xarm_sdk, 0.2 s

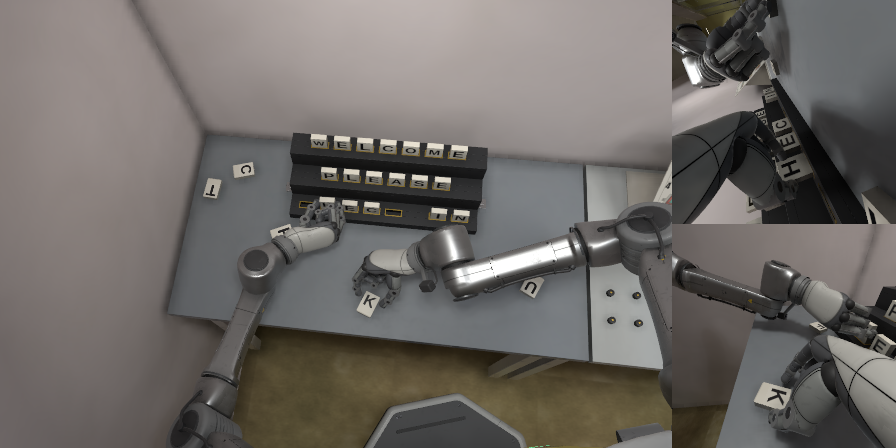R 474 124 875, -42 34 -84, 63 77 0, 25, tips 14 22 134, 17 80 135, 7 47 80, -11 43 72. L 691 179 910, 89 -31 -34, 31 95 -4, 17, tips 15 -28 134, 16 -74 135, 7 -48 67, -11 -47 60. Base. Camera 198 185 2088, 35 -1 -94, -19 -98 -6
right.set_servo_cartesian([474.2, 123.7, 874.5, -179.8, -33.1, 140.7])
right.set_gripper_position(205)
right.move_thumb(13.9, 22.1, 134.3)
right.move_index(16.7, 79.6, 135.5)
right.move_middle(6.6, 47.1, 80.1)
right.move_ring(-10.6, 43.5, 71.5)
left.set_servo_cartesian([691.0, 179.2, 910.4, -173.7, 69.8, 167.7])
left.set_gripper_position(137)
left.move_thumb(14.9, -28.3, 133.7)
left.move_index(16.4, -74.1, 135.3)
left.move_middle(6.7, -48.3, 67.4)
left.move_ring(-10.6, -47.1, 60.1)
base.move(0.0, 0.0, 0.0)

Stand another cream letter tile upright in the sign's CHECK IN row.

right.set_servo_cartesian([473.5, 124.3, 866.9, -179.9, -33.0, 140.6])
right.move_thumb(14.1, 21.8, 134.4)
right.move_index(16.6, 79.7, 135.5)
right.move_middle(6.2, 47.2, 79.8)
right.move_ring(-10.6, 43.2, 70.8)
left.set_servo_cartesian([692.4, 179.2, 907.7, -174.5, 68.5, 166.9])
left.set_gripper_position(13)
left.move_thumb(13.9, -35.4, 132.0)
left.move_index(17.3, -66.6, 133.8)
left.move_middle(6.6, -48.2, 67.8)
left.move_ring(-10.6, -46.4, 60.4)
